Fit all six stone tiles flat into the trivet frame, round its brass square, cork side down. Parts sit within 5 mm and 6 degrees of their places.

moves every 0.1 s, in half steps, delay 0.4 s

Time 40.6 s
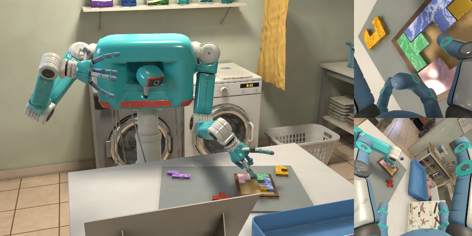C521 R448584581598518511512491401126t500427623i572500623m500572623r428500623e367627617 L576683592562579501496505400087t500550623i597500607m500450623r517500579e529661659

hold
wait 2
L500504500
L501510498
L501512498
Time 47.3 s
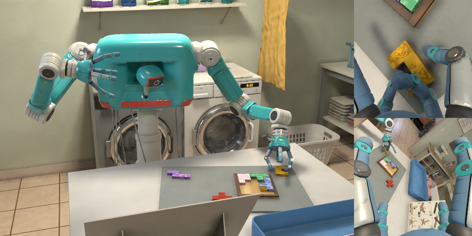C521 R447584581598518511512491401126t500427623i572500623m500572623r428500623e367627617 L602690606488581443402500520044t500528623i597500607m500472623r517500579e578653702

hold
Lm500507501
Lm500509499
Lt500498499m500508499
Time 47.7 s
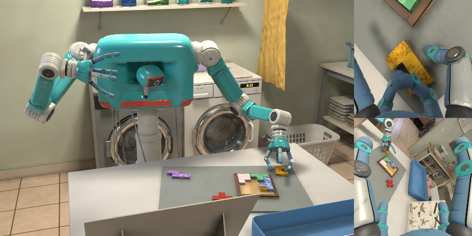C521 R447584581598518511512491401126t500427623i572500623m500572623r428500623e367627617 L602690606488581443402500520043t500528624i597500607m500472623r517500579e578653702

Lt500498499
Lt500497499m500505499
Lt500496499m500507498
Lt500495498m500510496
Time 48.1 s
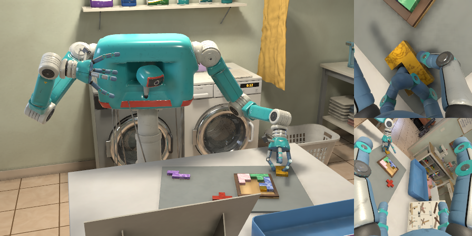C521 R447584581598518511512491401126t500427623i572500623m500572623r428500623e367627617 L602690606488581443402500520021t500516624i597500607m500481624r517500579e578653702

Lt500492496m500511495
Lt500492495m500512494
hold
L500496500
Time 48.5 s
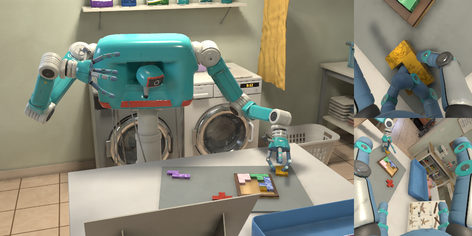C521 R447584581598518511512491401126t500427623i572500623m500572623r428500623e367627617 L602690606488581443402500520020t500516624i597500607m500483624r517500579e578653702

L500486500
L498472499
L489458492
L475450480500498500500
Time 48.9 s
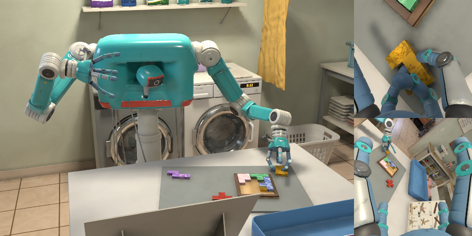C521 R447584581598518511512491401126t500427623i572500623m500572623r428500623e367627617 L602690606488581443402500520018t500516623i597500607m500484624r517500579e578653702

L454450457499494502500
L433458439499492502500
L423468429497492500500
L419476427498490499500
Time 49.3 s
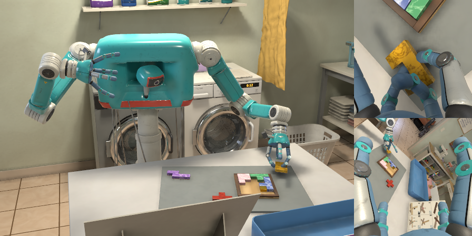C521 R448584581598518511512491401126t500427623i572500623m500572623r428500623e367627617 L600684605488581443402500520018t500516623i597500607m500484624r517500579e579652702

L419486427497490500500
L419492427497490500500
L419502427497490500500
L423510429497490500500
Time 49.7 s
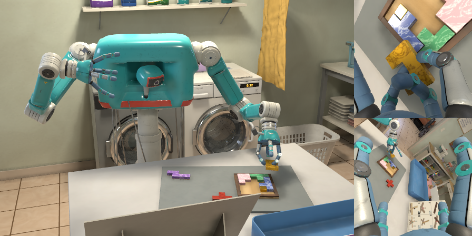C521 R448584581598518511512491401126t500427623i572500623m500572623r428500623e367627617 L583676590492580441401499513018t500516623i597500607m500484624r517500579e575656688

L438520446497492500500
L460526466500494500500
L481524486
L495516496
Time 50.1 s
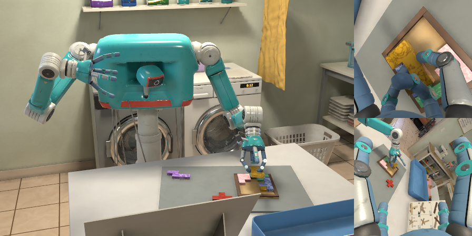C521 R447584581598518511512491401126t500427623i572500623m500572623r428500623e367627617 L566676573496579439400499505018t500516623i597500607m500484624r517500579e565660674

L500508503
L500502503
hold
hold
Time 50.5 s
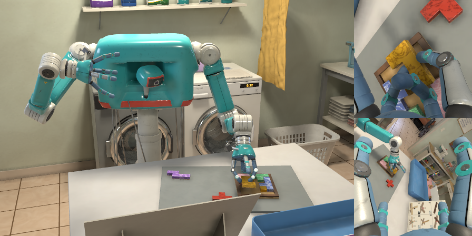C521 R447584581598518511512491401126t500427623i572500623m500572623r428500623e367627617 L561681568497579439400499503018t500516623i597500607m500484624r517500579e560661670

hold
L496504502502498494500
L495512504504496491500
L495512504503496492500
L499508502
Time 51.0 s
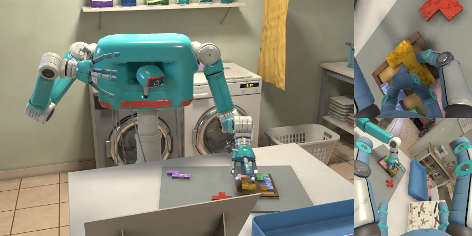C521 R447584581598518511512491401126t500427623i572500623m500572623r428500623e367627617 L561682569497579439400499503018t500516623i597500607m500484624r517500579e560661670

L499506502
L500504503
L500504503
L499504504
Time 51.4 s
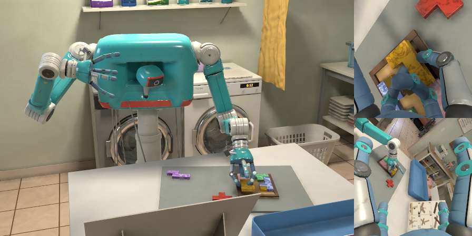C521 R447584581598518511512491401126t500427623i572500623m500572623r428500623e367627617 L560685569503580441400504500018t500516623i597500607m500484624r517500579e558662670

L499502504500500503500
L500500503500500507500
L503502500501500513500
L503502500501500516500
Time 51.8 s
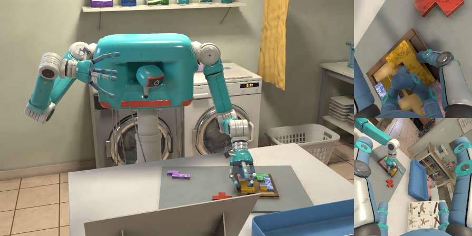C521 R448584581598518511512491401126t500427623i572500623m500572623r428500623e367627617 L560687569503580441400504500018t500516623i597500607m500484624r517500579e558662671

L502500501499500512500t500494496m500502499
Lt500493496m500503499
Lt500493495m500504498
Lt500492495m500508497
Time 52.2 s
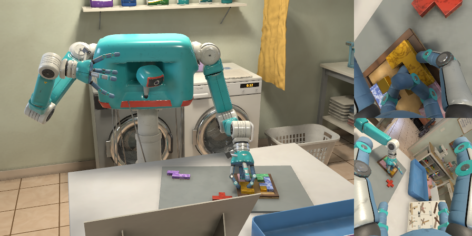C521 R447584581598518511512491401126t500427623i572500623m500572623r428500623e367627617 L560687569496581441400495500018t500515623i597500607m500484624r517500579e559662671

Lt500492495m500511496
Lt500491494m500513494
Lt500502497m500498498
Lt500511500m500494499
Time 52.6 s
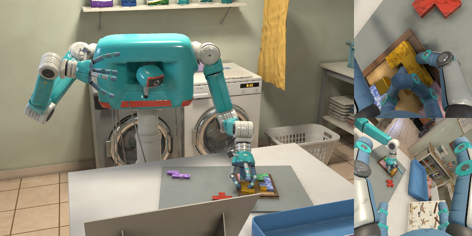C521 R447584581598518511512491401126t500427623i572500623m500572623r428500623e367627617 L560688569494580440400493500019t500514621i597500607m500482624r517500579e558662671

Lt500511500
Lt500511499m500493499
Lt500514500m500491500
Lt500512501m500490501
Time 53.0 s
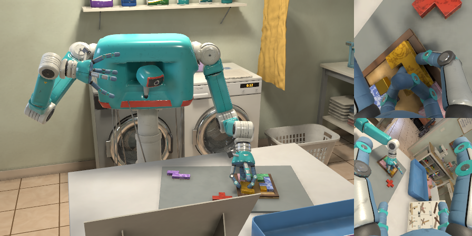C521 R447584581598518511512491401126t500427623i572500623m500572623r428500623e367627617 L560688569494580441400493500023t500517619i597500607m500480623r517500579e558662671

Lt500509502m500489501
Lt500507503m500489500
Lm500492500
hold
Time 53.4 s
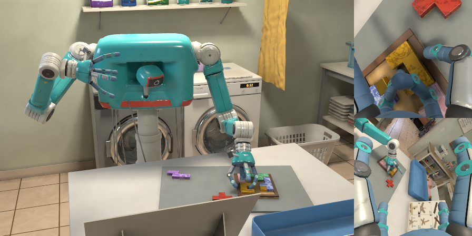C521 R447584581598518511512491401126t500427623i572500623m500572623r428500623e367627617 L560688569494580441400493500048t500533620i597500607m500471623r517500579e558662671

hold
hold
L500482500
L496466502500502500500
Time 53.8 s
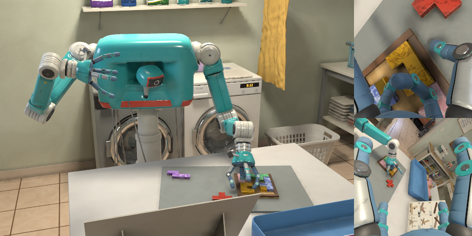C521 R447584581598518511512491401126t500427623i572500623m500572623r428500623e367627617 L560688569494580441400493500066t500540623i597500607m500461623r517500579e559662671

L480456510500510500500
L459458522501520498500
L438466532501536498500
L427476536500550500500e522496514
L427484536500556500500e529492511
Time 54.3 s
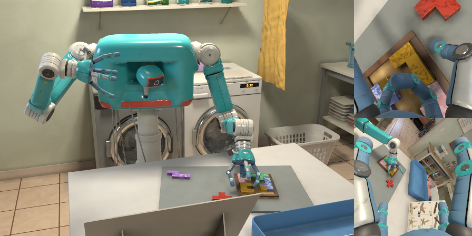C521 R447584581598518511512491401126t500427623i572500623m500572623r428500623e367627617 L559683570493580441400493502066t500540623i597500607m500461623r517500579e559662671

L428488534501558498500
L429492533498558499500
L431494534498556499500
L434496534500556500500
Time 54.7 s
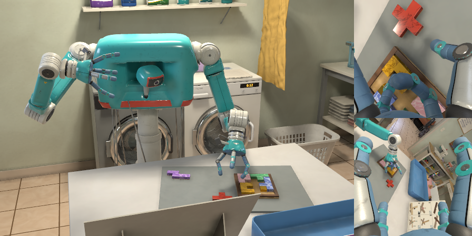C521 R447584581598518511512491401126t500427623i572500623m500572623r428500623e367627617 L545677577477581445405495531066t500540623i597500607m500461623r517500579e563661673

L433496531500558500500
L433500531500558500500
L433502531498556499500
L433504531498558499500
